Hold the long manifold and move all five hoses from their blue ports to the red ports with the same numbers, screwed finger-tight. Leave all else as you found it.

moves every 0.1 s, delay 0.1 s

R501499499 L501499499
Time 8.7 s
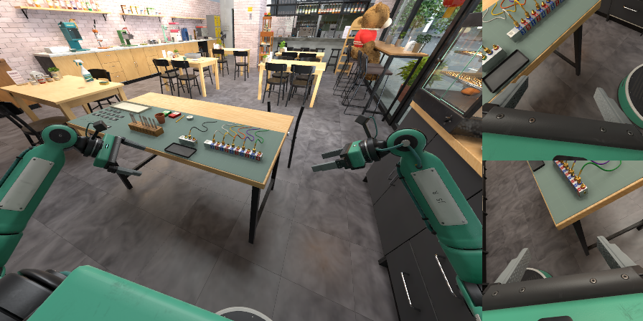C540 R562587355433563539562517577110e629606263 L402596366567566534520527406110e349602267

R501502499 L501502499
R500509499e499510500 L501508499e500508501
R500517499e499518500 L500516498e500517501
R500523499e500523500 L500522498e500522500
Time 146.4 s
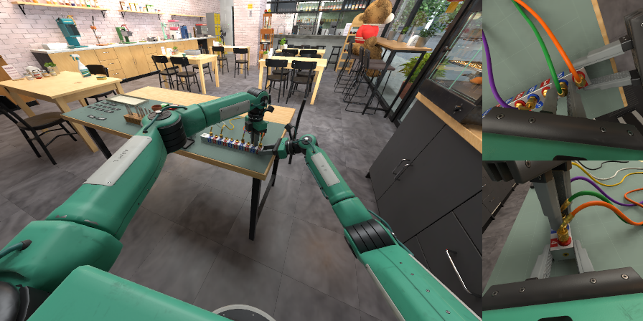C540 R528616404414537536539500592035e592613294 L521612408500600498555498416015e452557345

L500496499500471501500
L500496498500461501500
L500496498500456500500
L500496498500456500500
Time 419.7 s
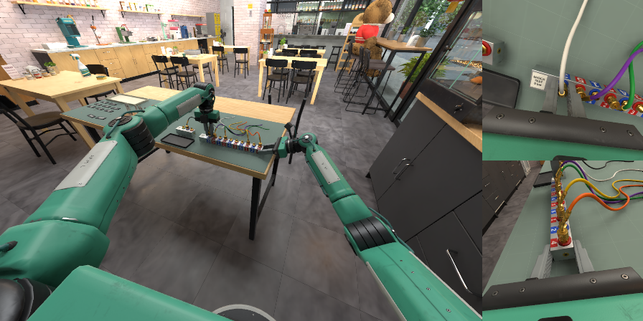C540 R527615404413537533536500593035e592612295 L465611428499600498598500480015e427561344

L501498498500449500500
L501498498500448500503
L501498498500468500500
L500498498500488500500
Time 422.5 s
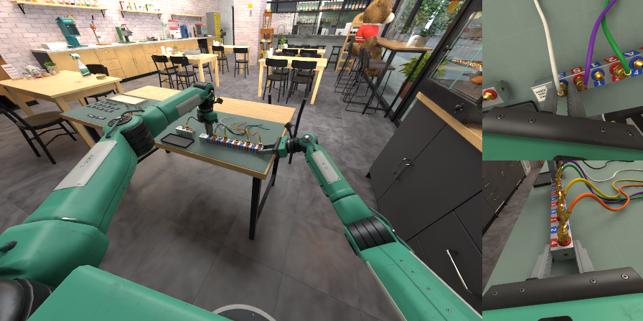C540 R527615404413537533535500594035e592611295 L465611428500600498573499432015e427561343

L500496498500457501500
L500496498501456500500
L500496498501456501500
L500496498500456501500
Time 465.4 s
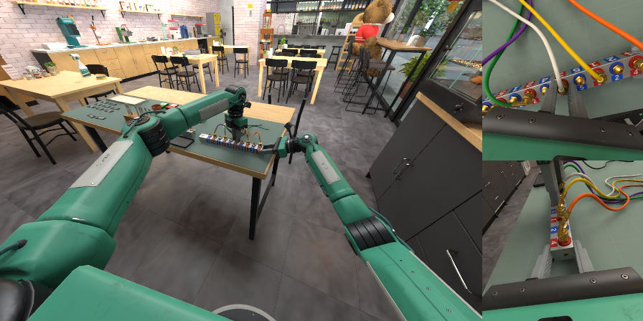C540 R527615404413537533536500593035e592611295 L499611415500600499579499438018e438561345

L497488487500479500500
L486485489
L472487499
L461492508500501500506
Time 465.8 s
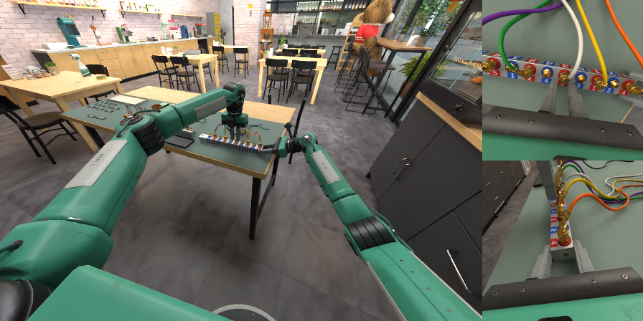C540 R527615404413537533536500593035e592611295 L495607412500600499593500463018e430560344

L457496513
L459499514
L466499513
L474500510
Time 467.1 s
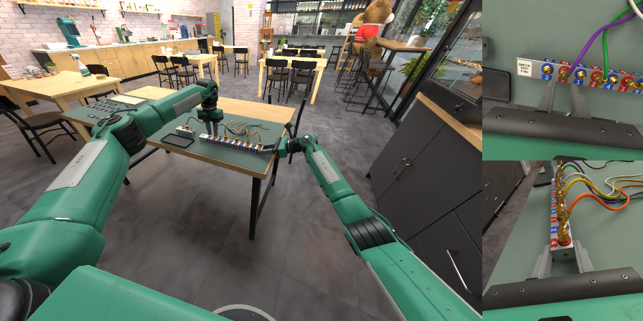C540 R527615404413537533536500593035e592611295 L470607422500600499593499462024e422560342

L503510504500499501500
L503506506
L504502505
L503500504
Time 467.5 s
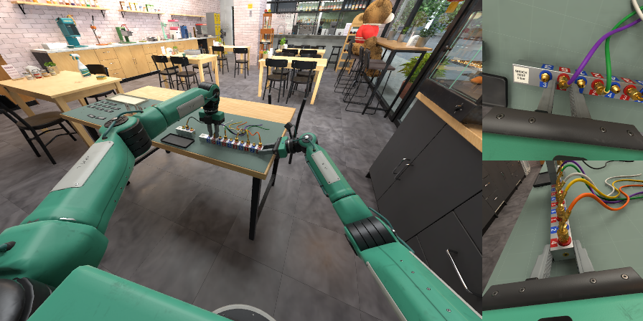C540 R527615404413537533536500593035e592611295 L471611424500600498593500464024e427561343

L502499502500500500500
L501499500
hold
hold
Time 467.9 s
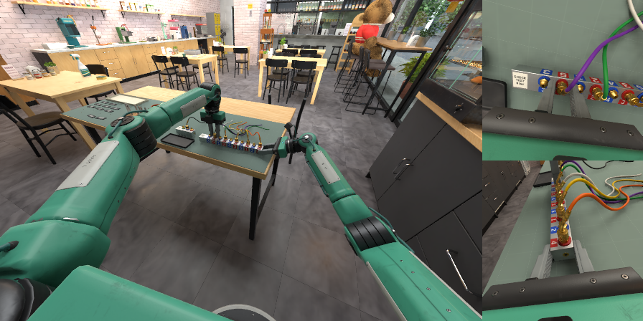C540 R527615404413537533536500593035e592611295 L472611426500600498593500464024e428561344

L500498499500500500491
L500498499500504500500
L500499498500523500500
L500499498500544500493
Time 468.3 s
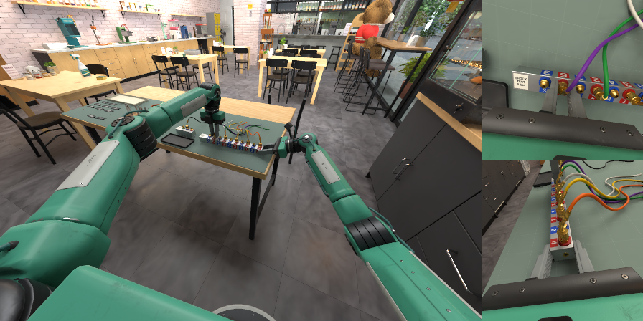C540 R527615404413537533536500593035e592611295 L472611426499600498587499451016e428561344

L500499498500554499500
L500499499500548499503
L501499499500509500500
L500499498500488500500
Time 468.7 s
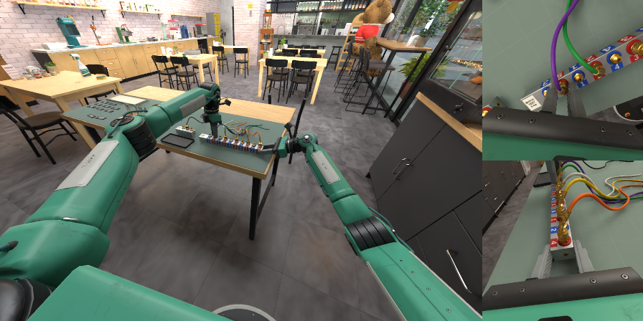C540 R527615404413537533536500593035e592611296 L472611426500600498550499414018e428561344

hold
L500498498
hold
hold
L500499499500481500500
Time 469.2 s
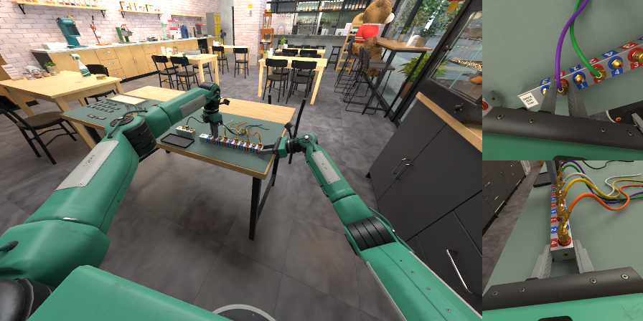C540 R527615404413537533536500593035e592611295 L472611426500600498556498417018e428561344

L500499499500462501500
L501499498500455501500
L501498498501455501500
L500498498501455500500
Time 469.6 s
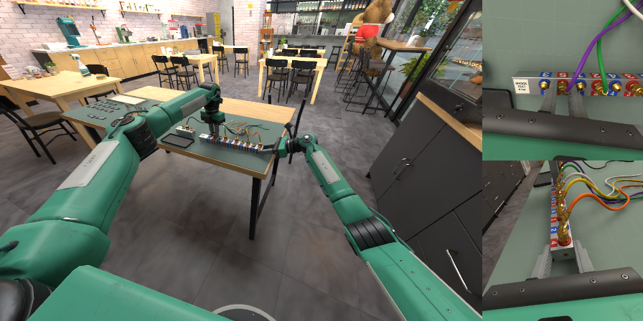C540 R527615404413537533536500593035e592611295 L472611426499600498594500465018e428561344

L500499498500458500492
L500499499500473500500
L500499499500494501500
L500499499500517500493
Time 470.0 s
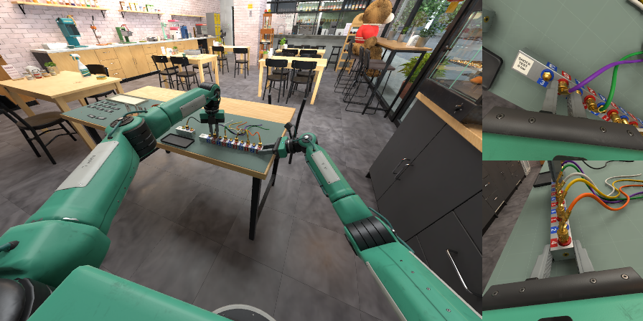C540 R527615404413537533536500593035e592611296 L472611426500600498600500503015e428561344

L500499499500534500500
L500499498500540500500
L500499498500542500500
L500499498500542499500
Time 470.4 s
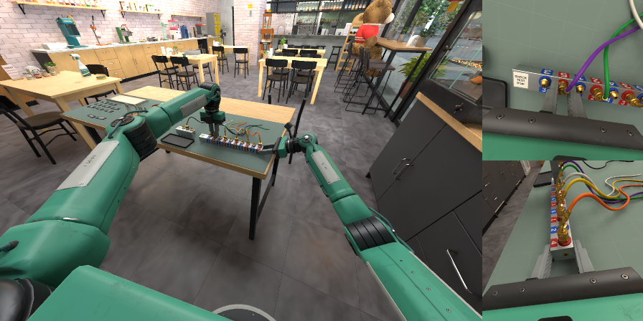C540 R527615404413537533536500593035e592611295 L472611426500600498587499451015e428561344

L500499498500543499500
L500499499500542500500
L501499499500539500500
L501499499500524500500
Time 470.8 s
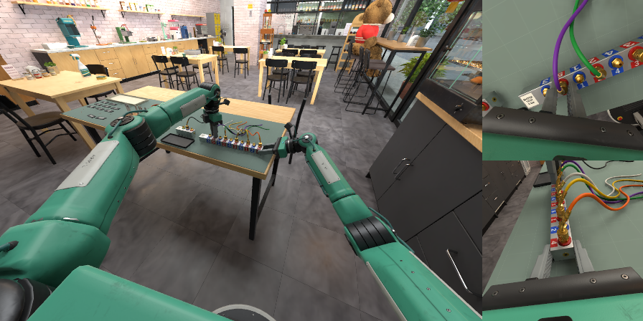C540 R527615404413537533536500593035e592611296 L472611426499600498542498409015e428561344

L501499498500509500500
hold
hold
L502499498500500499510
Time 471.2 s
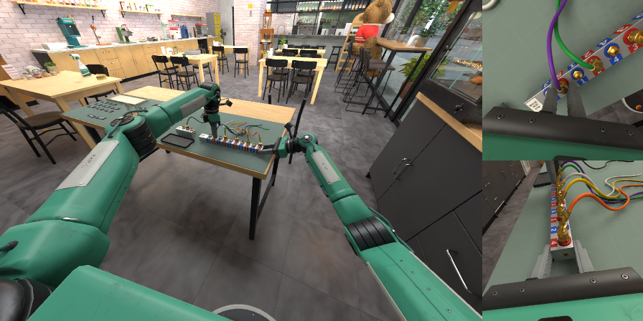C540 R527615404413537533536500593035e592612295 L471611426499600498535498406015e428561344

L502499498500500499503
hold
L500498499
hold
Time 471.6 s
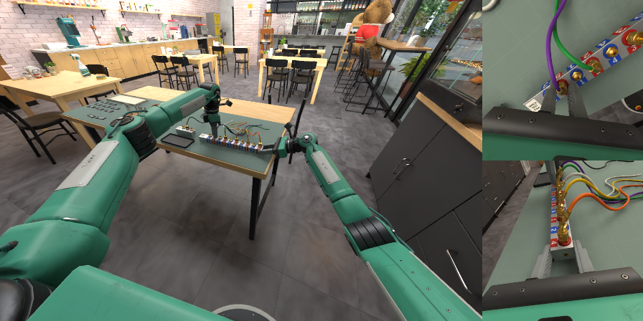C540 R527615404413537533536500593035e592612295 L472611426500600498535498406018e428561344

hold
L500499498500496500500
L500499498501477501500
L501499498501456501500
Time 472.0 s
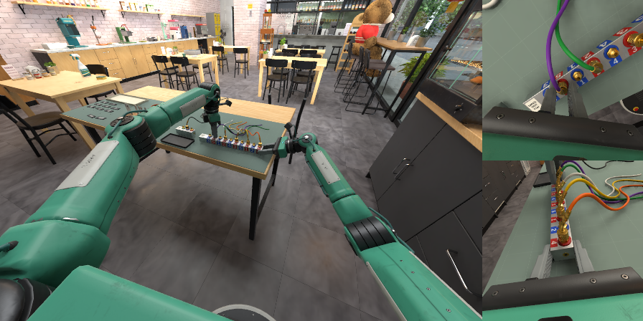C540 R527615404413537533536500593035e592612295 L472611426500600498548499412018e428561344

L501498499500446500500
R501499499500500500529 L500497498500449500500
L498490492500468501500
L496481486501489500500
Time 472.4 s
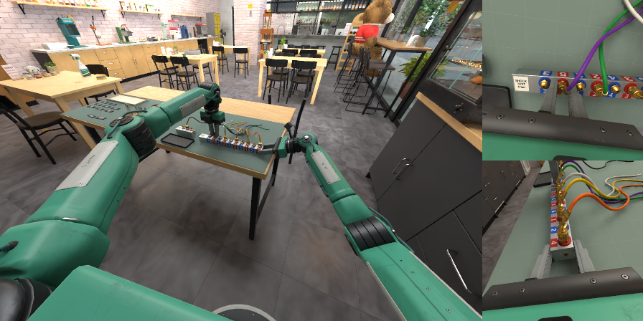C540 R527615404413537533536500593058e592612295 L471610425500600498592500462018e426561343

R500498498 L494470485504498499500
R501497497 L492464486507500499532
R509495495 L491465487512501499500
R518490492 L489472486515500498500
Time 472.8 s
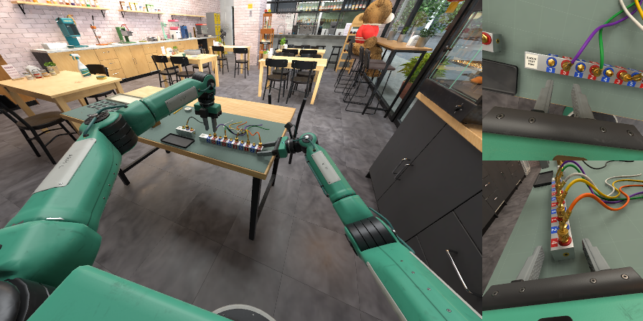C540 R529614403413537533536500593064e594612295 L468596419501600510593503463050e412556339

R526482489 L488477485517500497500
R530475488 L488479485517500497500
R531472488 L488479485517500498500
R528473489 L488479485517500498500
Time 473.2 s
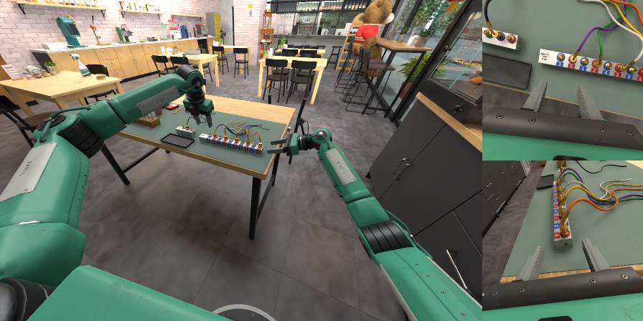C540 R541605399413537533536500593064e603610292 L462587413504594535593509465050e394555331

R524476490 L488479485516500497500
R520478491 L487479484515500497500
R516483493 L489482486511500499500
R512488495 L492486489507500500500
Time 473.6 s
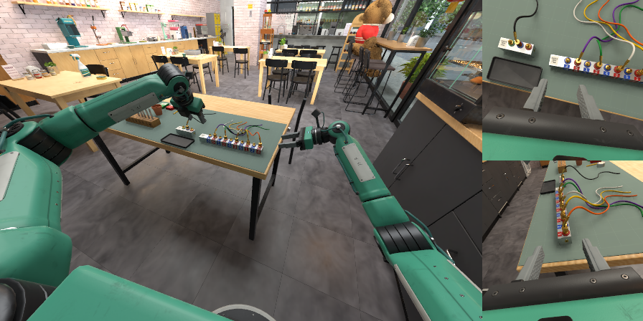C540 R549596395413537533536500593064e610608291 L457579407507583555594513468050e381556322

R507494497 L497492494
hold
hold
hold
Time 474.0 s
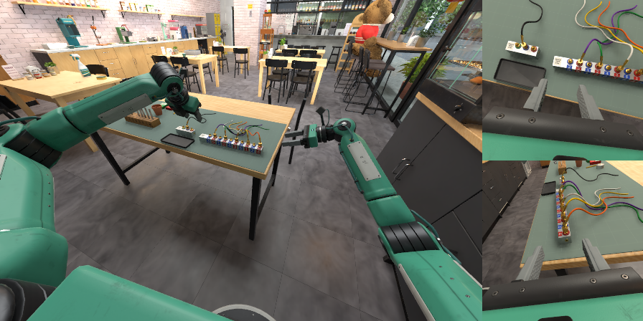C540 R551595395413537533536500593064e611607290 L456577406507582557594514468050e380556320

hold
hold
R501499499
hold
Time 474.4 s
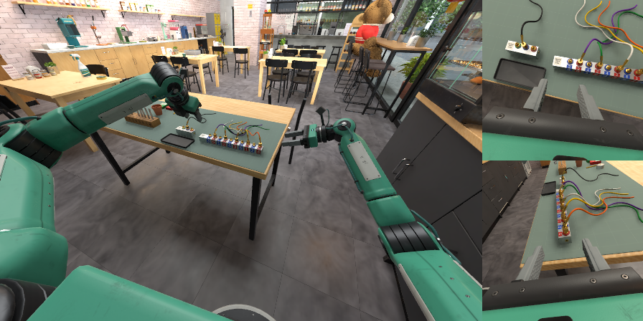C540 R551595395413537533536500593064e611607290 L456577406507582557594514468050e380556320

hold
hold
hold
hold
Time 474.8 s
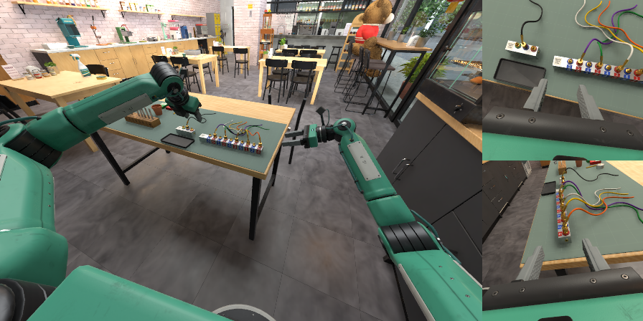C540 R551595395413537533536500593064e611607290 L456577406507582557594514468050e380556320

done
